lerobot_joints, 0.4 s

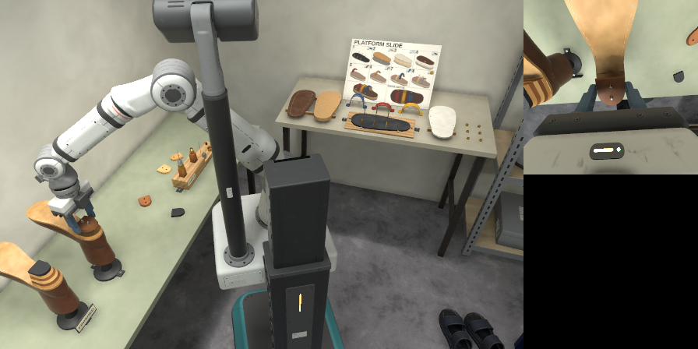R joints -90 32 90 0 58 28, 54 579 241, -1 1 -100, 88 -47 -1, 52. Torso joints 516. Base. Camera -762 141 1037, 75 -8 -66, -15 -99 -5
{"j1.pos": -90.5, "j2.pos": 31.6, "j3.pos": 90.2, "j4.pos": 0.3, "j5.pos": 57.6, "j6.pos": 28.4, "grip.pos": 48, "t1.pos": 516.3, "forward.pos": 0.0, "left.pos": 0.0, "turn_left.pos": 0.0}

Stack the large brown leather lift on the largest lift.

{"j1.pos": -90.5, "j2.pos": 32.4, "j3.pos": 91.0, "j4.pos": 0.4, "j5.pos": 56.2, "j6.pos": 28.4, "grip.pos": 38, "t1.pos": 516.3, "forward.pos": 0.0, "left.pos": 0.0, "turn_left.pos": 0.0}
